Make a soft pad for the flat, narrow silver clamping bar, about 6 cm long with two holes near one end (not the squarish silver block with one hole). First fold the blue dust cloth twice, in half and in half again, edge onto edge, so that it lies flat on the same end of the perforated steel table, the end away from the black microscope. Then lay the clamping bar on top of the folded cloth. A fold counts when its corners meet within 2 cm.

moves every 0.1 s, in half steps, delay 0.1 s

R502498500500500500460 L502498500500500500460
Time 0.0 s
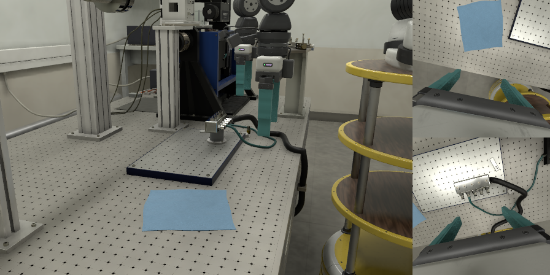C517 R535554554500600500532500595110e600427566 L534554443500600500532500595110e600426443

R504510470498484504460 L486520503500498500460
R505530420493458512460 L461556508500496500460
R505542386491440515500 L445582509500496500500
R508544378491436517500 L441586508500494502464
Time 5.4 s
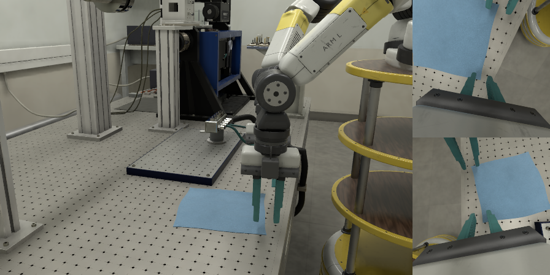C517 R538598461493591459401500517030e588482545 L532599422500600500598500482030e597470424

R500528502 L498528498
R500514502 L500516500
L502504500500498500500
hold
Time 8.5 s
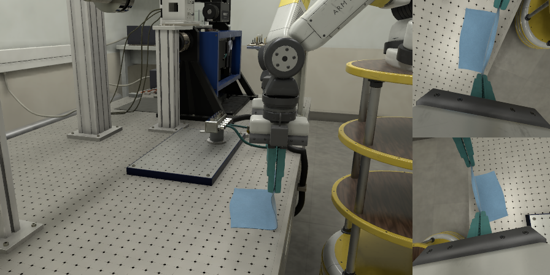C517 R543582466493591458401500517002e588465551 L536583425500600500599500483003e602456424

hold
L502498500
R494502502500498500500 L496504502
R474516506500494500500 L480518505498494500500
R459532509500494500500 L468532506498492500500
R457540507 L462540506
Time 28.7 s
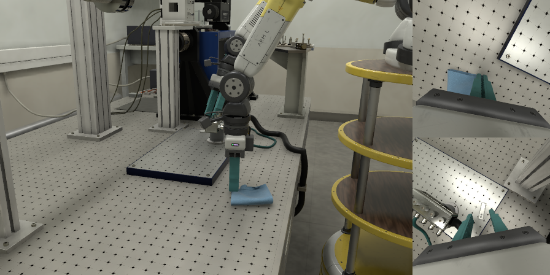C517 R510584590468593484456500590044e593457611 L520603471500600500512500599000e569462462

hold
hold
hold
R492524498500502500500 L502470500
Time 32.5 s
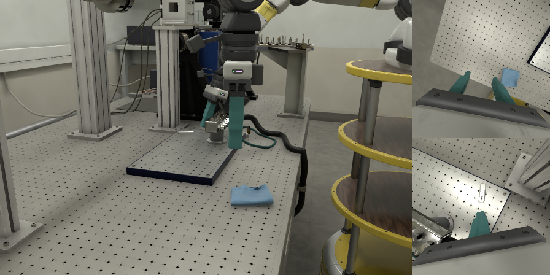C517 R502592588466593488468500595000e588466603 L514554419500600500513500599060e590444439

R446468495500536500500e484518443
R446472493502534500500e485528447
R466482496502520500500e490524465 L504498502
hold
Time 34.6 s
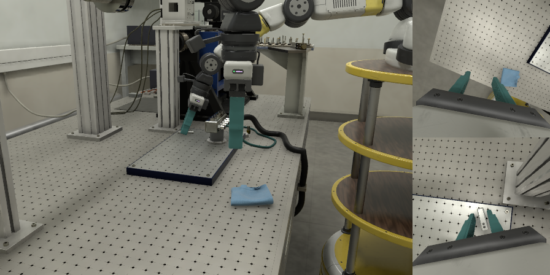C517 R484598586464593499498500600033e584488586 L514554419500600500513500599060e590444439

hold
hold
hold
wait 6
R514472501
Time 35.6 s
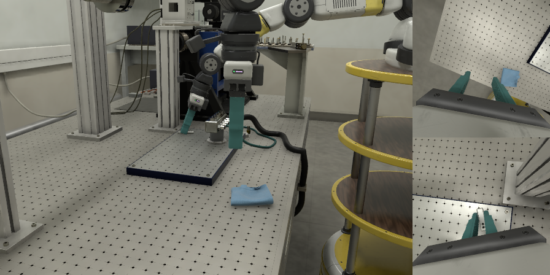C517 R484598586464593499498500600017e584488586 L514554419500600500513500599060e590444439

R524444498
R525426484
R526428464
R528422442500496500500
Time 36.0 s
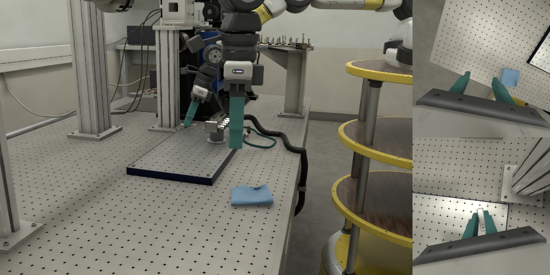C517 R488588584464593499498500600017e584473587 L514554419500600500513500599060e590444439

R529416426
R529418416500496498500
R530428412500494498500
R532452406
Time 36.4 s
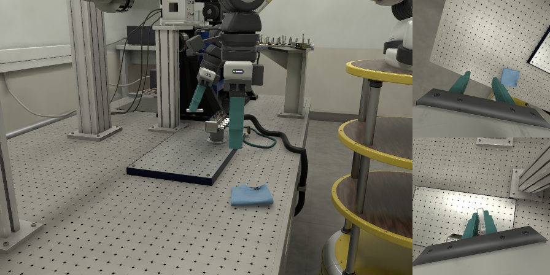C517 R493571569464593499495500600017e587453578 L514554419500600500513500599060e590444439

R534480398498496500500
R535504390500494500500
R537518388500494500500
R539524386500496500500
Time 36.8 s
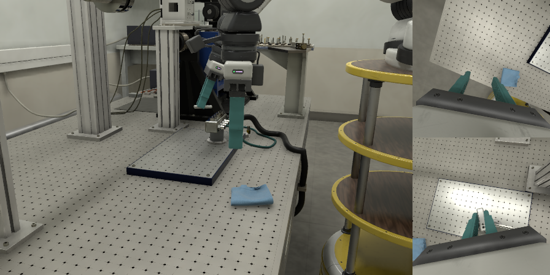C517 R500566547464593497491500600017e591445564 L514554419500600500513500599060e590444439

R539526386500496500500
R537526384500494500500
R535526386
R537524386500496502500
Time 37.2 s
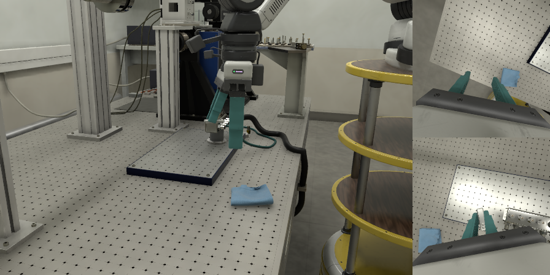C517 R508572522465593496487500599017e594448546 L514554419500600500513500599060e590444440

R539524386500494502500
R537524386500494500500
R537526386498496500500
R537528386498496500500
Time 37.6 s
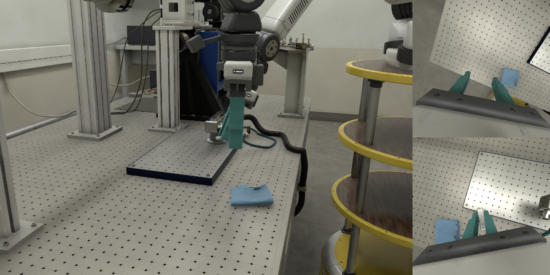C517 R516578496465593495484499599017e599455529 L514554419500600500513500599060e590444440

R537528388500494500500
R537530390500494502500
R535534396498496502500
R525544425498496500500
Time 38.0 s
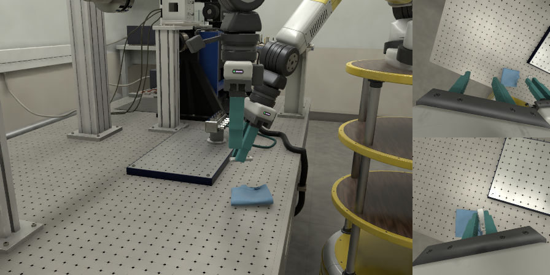C517 R523585471465593493480500598017e605466515 L514554419500600500513500599060e590444440

R514550461
R507534486
R504510496
hold
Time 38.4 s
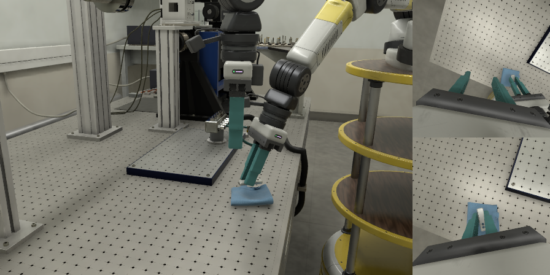C517 R527594460465593492479500598017e608479510 L514554419500600500513500599060e590444440

hold
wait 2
R500496502
hold
hold
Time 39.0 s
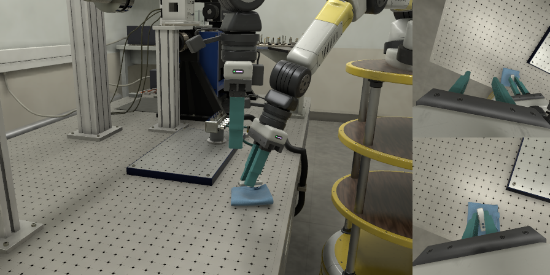C517 R526594460465593492479500598017e608479510 L514554419500600500513500599060e590444440

R502498502
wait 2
R510482525
R519472549500496502500
R526478566498474504500
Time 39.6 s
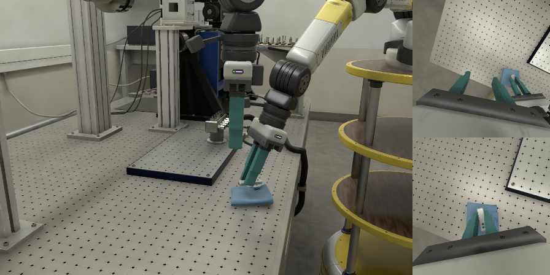C517 R527593462465593492479500598017e608476510 L514554419500600500513500599060e590444440

R533494574496448504500
R537502578492434505500
R541506579492430505500
R543506579492430505500
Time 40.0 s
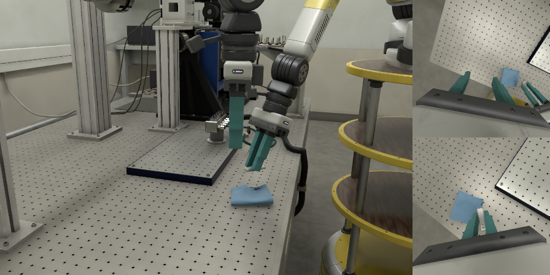C517 R533591478466591478449502586017e600458525 L514554419500600500513500599060e590444440

R545506579490430505500
R545508581490428505500
R543506583490428505500
R543506585490430505500e492602730
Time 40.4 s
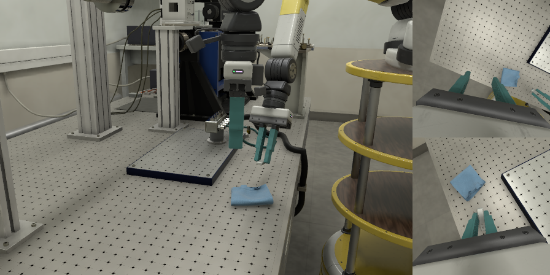C517 R543593495479588458412503548017e586459563 L514554419500600500513500599060e590444440

R539504581492434507500e516608693
R525502550494458504500e519578617
R507500520 L502498500
R504500502500498500500
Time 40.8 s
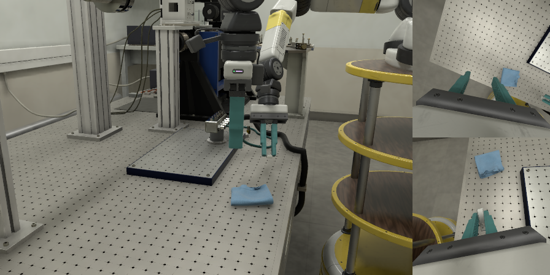C517 R550594510497585447400500506017e587477602 L514554419500600500513500599060e590444439

hold
hold
hold
hold
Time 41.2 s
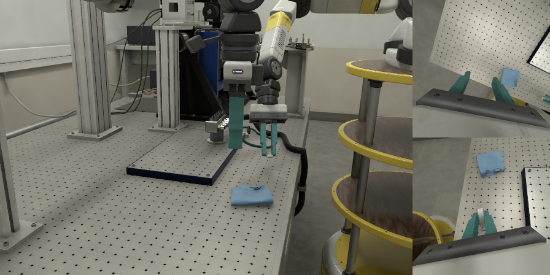C517 R550594510497585447400500505017e587478602 L514554419500600500513500599060e590444439

hold
R502500498
hold
hold
hold
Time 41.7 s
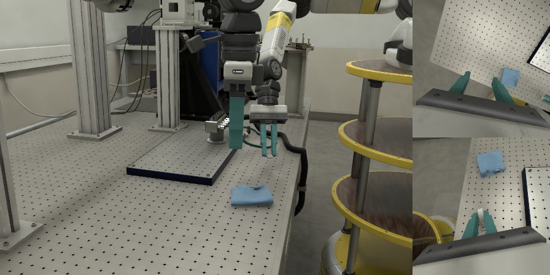C517 R550594510497585447400500505017e587478602 L514554419500600500513500599060e590444439

R514490495488486499500 L515522543500500500481
R525482488476472498500 L531548582
R529478490472468498500 L536556598
R529476490472470498500 L536556596
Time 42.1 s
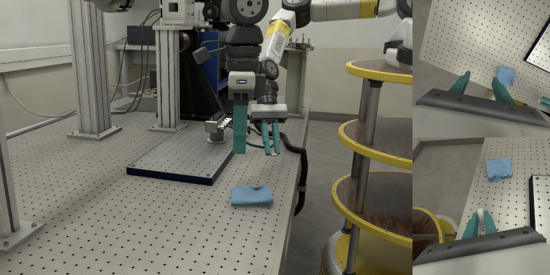C517 R553592508506579439400501492017e590487609 L518561430500600500513500599060e589442442

R518484493482482499500 L536558596e478500527
L534556596
L534556594
L534556596500498500500
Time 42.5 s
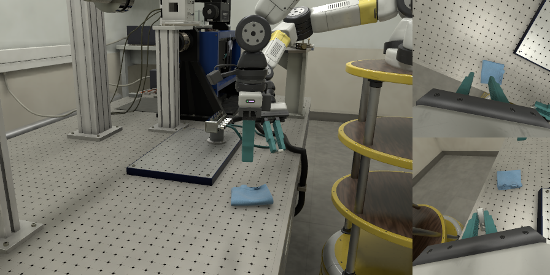C517 R556590507513572432402500481017e594499616 L525574451500600500513500599041e585440448

L536558596
L534554590
L523532556
hold
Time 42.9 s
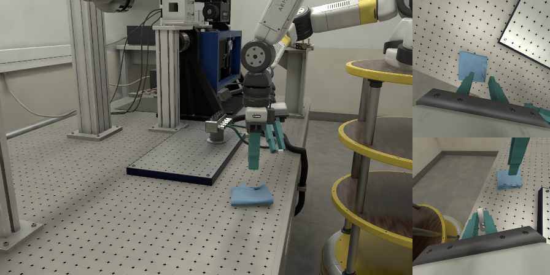C517 R556590507513572432402500481017e594499616 L532587471500600500512500599041e576442460

hold
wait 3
R502498502
hold
R502498502
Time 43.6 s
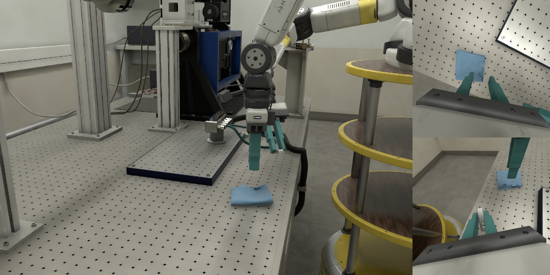C517 R556590507513572432402500481017e594499616 L532587471500600500512500599041e575442462

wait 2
L502524502500502500489
L502550502500502500481
L504558502500502500500
L504552502
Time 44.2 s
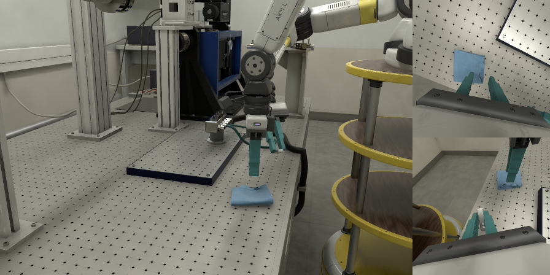C517 R556590507513572432402500481017e594499616 L532593471500600500512500599041e573446462

L502542500500502502500
L502530500
L500514500
hold
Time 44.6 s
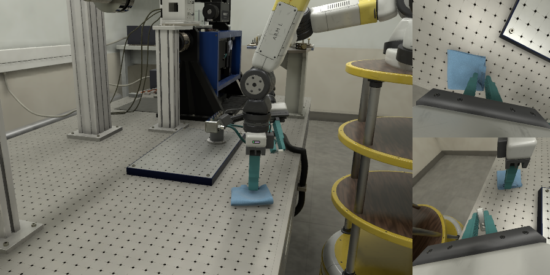C517 R556590507513572432402500481017e594499616 L533602471500600500514500599022e570454463

L502498500
hold
L502498500500500500479
hold
hold
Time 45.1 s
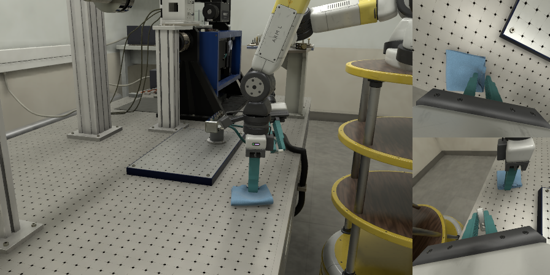C517 R556590507513572432402500481017e594499616 L533603471500600500514500599022e570455463

hold
hold
hold
hold
L502498502
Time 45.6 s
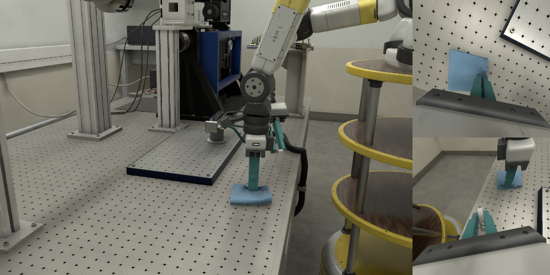C517 R556590507513572432402500481017e594499616 L533603471500600500514500599003e570455463

hold
hold
hold
L502486496e507496488
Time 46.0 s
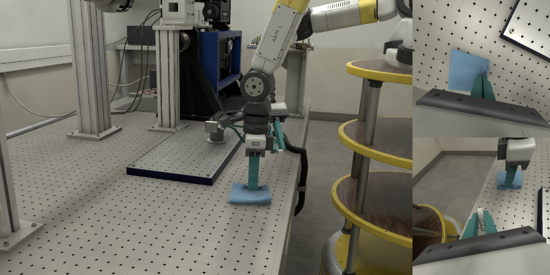C517 R556590507513572432402500481017e594499616 L533603471500600500514500599003e570455463

L501472492
L501466490
L501468492
L500478496
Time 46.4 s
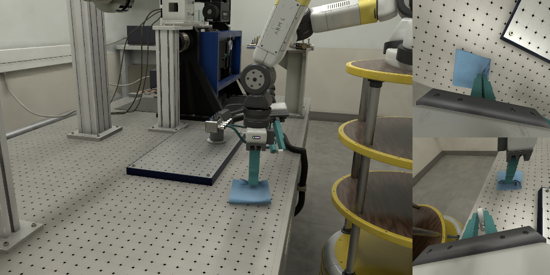C517 R556590507513572432402500481017e594499616 L532598469500600500513500599003e572452461

L502492500
hold
L502498500
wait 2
L499478480502500500500
L497460458506500500500
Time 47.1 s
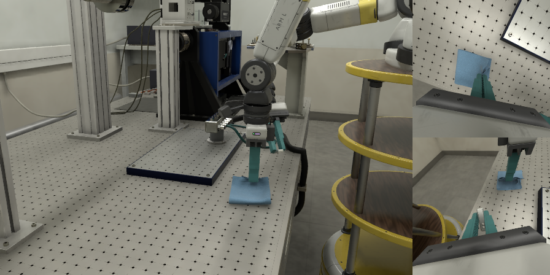C517 R556590507513572432402500481017e594499616 L532596469500600500514500599003e573450460

L496456444512500499500
L498464440516500497500
L496470436520500497500
L494480434522500499500
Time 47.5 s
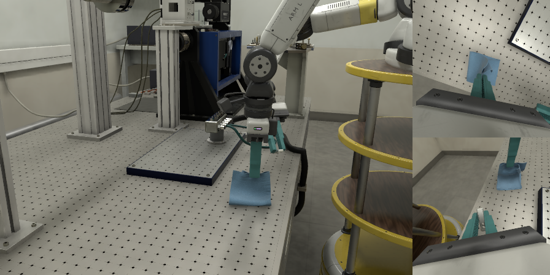C517 R556590507513572432402500481017e594499616 L531588458501600508514492599003e582449446

L494494434522500499500
L494508434522500499500
L496520438522500497500
L496528442520500497500
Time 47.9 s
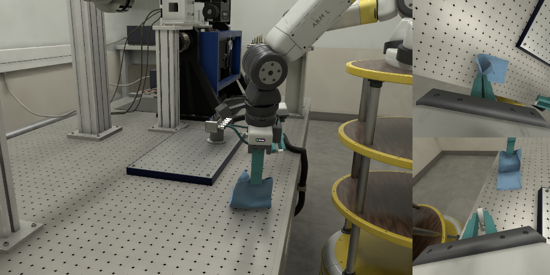C517 R556590507513572432402500481017e594499616 L529586443503597524514476596003e592460430

L497534450516500499500
L497536458514500501500
L498536466512500501500
L498534472508500499500
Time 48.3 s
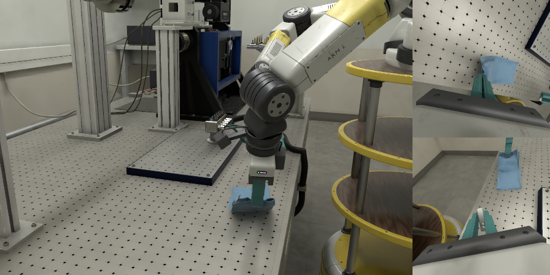C517 R556590507513572432402500481017e594499616 L528594431504593537513462592003e595478425

L499532478504500498500
L501528484502500500500
L503516490
hold
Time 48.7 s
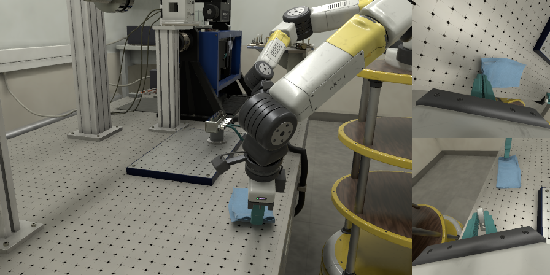C517 R556590507513572432402500481017e594499616 L528601426505591542513458590003e593491427

L502498500
hold
L502498500500500500523
L502496500
L502494500
L502494500
